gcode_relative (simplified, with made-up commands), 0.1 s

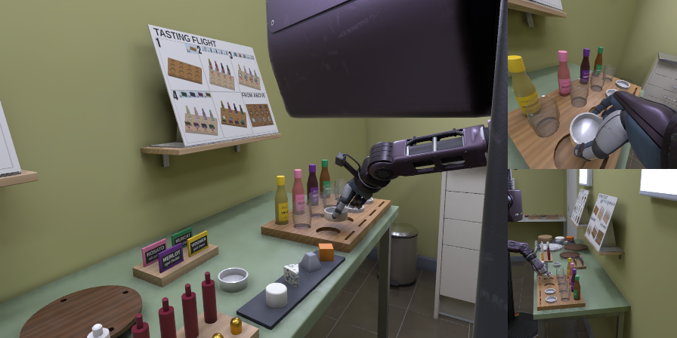R 477 -337 923, 40 35 -84, 66 -75 0, 35, tips 13 8 105, 13 72 105, 5 38 53, -9 35 47, -18 35 43. Base. Camera -114 217 1178, 87 -47 -18, -48 -87 -4

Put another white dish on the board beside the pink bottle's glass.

G91 G1 X11.1 Y-14.2 Z-2.7 A0.0 B0.0 C0.0 S19.5
